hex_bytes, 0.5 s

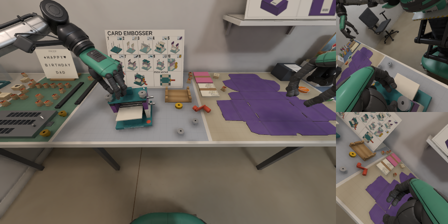R 337 177 224, 0 100 0, -20 0 98, 24, tips 15 27 125, 23 66 126, 6 67 126, -10 41 66, -21 39 59. L -191 237 320, 3 100 2, -92 2 40, 24, tips 11 -32 121, 24 -70 125, 6 -71 126, -10 -41 64, -21 -39 60. Base. Head 0 32. Camera 389, 0 72 69, 100 0 0

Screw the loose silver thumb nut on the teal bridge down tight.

800800800800800800BEC800800800800800800800800800800800800800800800800800800800800800A417947148078008008008008008008007FF8148008008007FE806805800800
